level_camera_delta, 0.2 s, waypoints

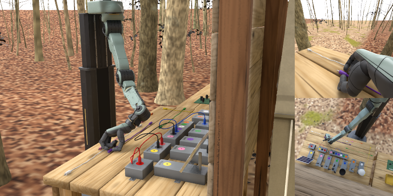R -199 623 1500, -19 82 -54, -97 -8 22, 8, tips 22 37 129, 24 75 130, 8 52 90, -13 48 80. Base. Camera 625, 0 23 97, 100 2 0

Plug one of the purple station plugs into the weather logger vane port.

R500500500500500500497t500501500i501495500m500500499r500500500 B500500500
